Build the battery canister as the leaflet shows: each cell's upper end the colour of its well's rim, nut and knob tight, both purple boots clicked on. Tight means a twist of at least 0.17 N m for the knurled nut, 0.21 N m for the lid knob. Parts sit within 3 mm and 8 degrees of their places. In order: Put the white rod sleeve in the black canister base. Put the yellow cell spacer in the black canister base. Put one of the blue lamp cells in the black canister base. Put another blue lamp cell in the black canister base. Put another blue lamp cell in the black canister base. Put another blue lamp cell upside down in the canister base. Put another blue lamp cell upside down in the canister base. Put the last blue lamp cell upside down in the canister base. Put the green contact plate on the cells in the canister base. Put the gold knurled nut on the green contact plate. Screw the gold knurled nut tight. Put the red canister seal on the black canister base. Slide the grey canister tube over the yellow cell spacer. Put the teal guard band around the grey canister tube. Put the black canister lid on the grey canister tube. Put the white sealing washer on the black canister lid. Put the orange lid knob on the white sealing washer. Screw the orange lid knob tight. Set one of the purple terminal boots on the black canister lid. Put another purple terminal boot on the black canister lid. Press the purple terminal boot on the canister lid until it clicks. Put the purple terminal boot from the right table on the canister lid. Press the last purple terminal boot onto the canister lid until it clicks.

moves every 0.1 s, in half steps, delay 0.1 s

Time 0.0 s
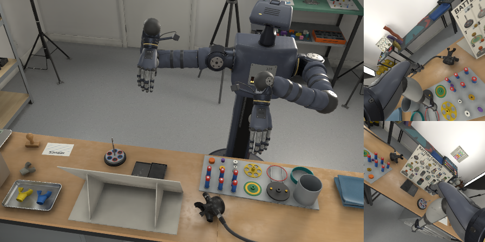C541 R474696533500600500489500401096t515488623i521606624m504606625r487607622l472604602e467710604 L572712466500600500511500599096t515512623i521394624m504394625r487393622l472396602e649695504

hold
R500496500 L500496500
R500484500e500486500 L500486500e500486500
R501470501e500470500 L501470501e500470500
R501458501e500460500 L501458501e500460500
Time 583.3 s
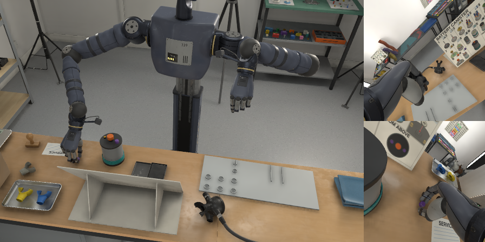C541 R391775495501600500474500404015t515531624i524562625m506561625r490540566l478539560e374701592 L553686478500600500527500596000t521456580i517452624m506457574r490460566l478462560e629668528

Rt500503500i500496500m500495500
Rt500499500i500495500m500500499
Rt500501500i500499500m500499499
R500500500t500507498i499498499m500497498r500500499l501500499
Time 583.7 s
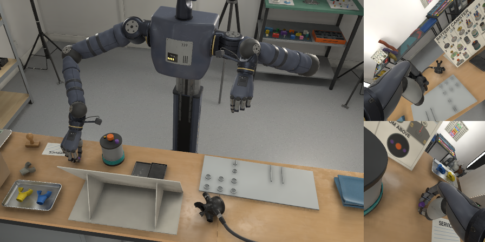C541 R391775495501600500474500404011t515532625i524558626m506557626r490540566l478539560e374701592 L553686478500600500527500596000t521456580i517452624m506457574r490460566l478462560e629668528

Rt501513496i499497498m500494498r500500497l501500497
R501496499t501507498i500499499m500497499
R503476500t501506498i500497499m500497499r500500497l501500497
R508454503t500507498m499496498r500500497l501500498e490474504
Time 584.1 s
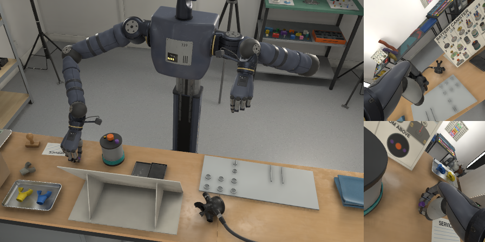C541 R391775495501600500474500404009t515534624i524558625m507557625r490540564l479539558e374701592 L553686478500600500527500596000t521456580i517452624m506457574r490460566l478462560e629668528

R529438509t500508498i499495499m499495498r500500497l500500498
R550432511r500500497l500500498
R563432513t501509498r500500497l500500498
R566430514t501510497i499495498m500495498l500501498
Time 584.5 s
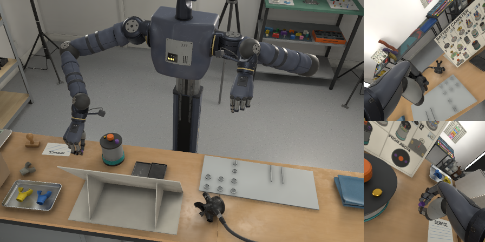C541 R398763496501600500474500404008t515533624i524558626m506556625r490540561l479539555e372696593 L553686478500600500527500596000t521456580i517452624m506457574r490460566l478462560e629668528

R566432516t501512497i498494498r500501498l500501498
R566432516m500494498r500501498l500501498
R566434514501502501500
R562440512i499493497r499501499l500501499
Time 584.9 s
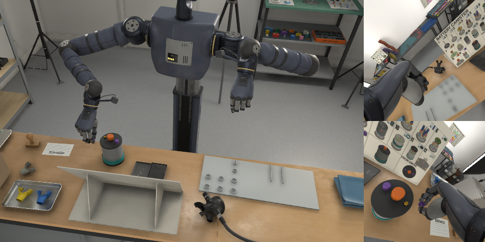C541 R412747500500600499474499404008t515534624i524558626m506556625r491541558l479540552e372694591 L553686478500600500527500596000t521456580i517452624m506457574r490460566l478462560e629668528

R546466510
R528494507
R514504504i499494498m500495497r500501499l500501499
hold
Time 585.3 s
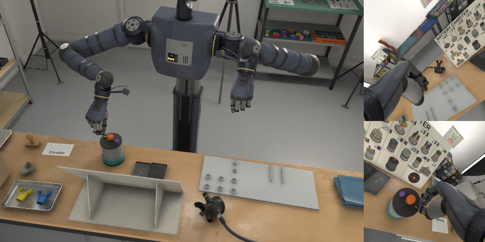C541 R423739502499600500473500404007t515534624i524558625m506555625r490541557l478541552e373695585 L553686478500600500527500596000t521456580i517452624m506457574r490460566l478462560e629668528

hold
hold
hold
R500502500
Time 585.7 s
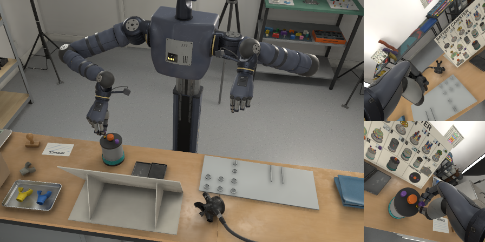C541 R423740502500600500473500404007t515534624i524558625m506556625r490542556l478542551e374695585 L553686478500600500527500596000t521456580i517452624m506457574r490460566l478462560e629668528

R500506500
R499510501
R499510501
R500510500501500499500
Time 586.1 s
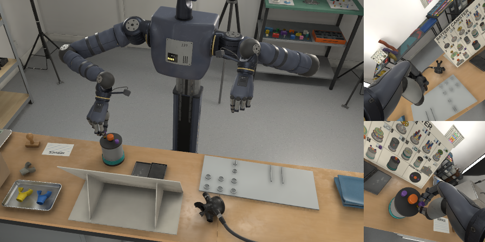C541 R423741502500600500473500404007t515534624i524558625m506556625r490542556l478542551e374696585 L553686478500600500527500596000t521456580i517452624m506457574r490460566l478462560e629668528

R499510499
R499508499
R500508500
R501510501
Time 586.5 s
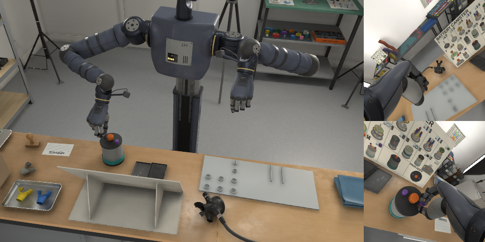C541 R423743502500600501473501404007t515534624i524558625m506556625r490542556l478542551e374696585 L553686478500600500527500596000t521456580i517452624m506457574r490460566l478462560e629668528

R501510501
R500508500
R500508500
R500508500e499496499
